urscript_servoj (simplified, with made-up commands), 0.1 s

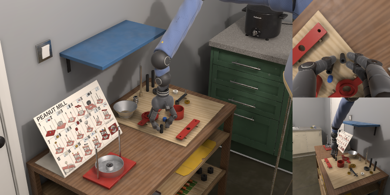R joints 85 45 -124 100 -53 -11 128, 677 -334 852, 1 0 -100, 97 25 1, 29, tips 0 -26 176, 15 25 178, -15 25 178. Torso joints 924. Base. Camera 678 1563 2129, 4 -86 -51, -100 -3 -1
servoj([1.4814, 0.7936, -2.1685, 1.7509, -0.9259, -0.1852, 2.2366])
rq_move(206)
set_thumb([0.000, -0.026, 0.176])
set_index([0.015, 0.025, 0.178])
set_middle([-0.015, 0.025, 0.178])
set_torso([0.924])
set_base([0.000, 0.000, 0.0000])

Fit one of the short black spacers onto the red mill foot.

servoj([1.4818, 0.7940, -2.1682, 1.7518, -0.9266, -0.1856, 2.2370])
rq_move(215)
set_thumb([0.000, -0.022, 0.177])
set_index([0.015, 0.021, 0.179])
set_middle([-0.015, 0.019, 0.178])
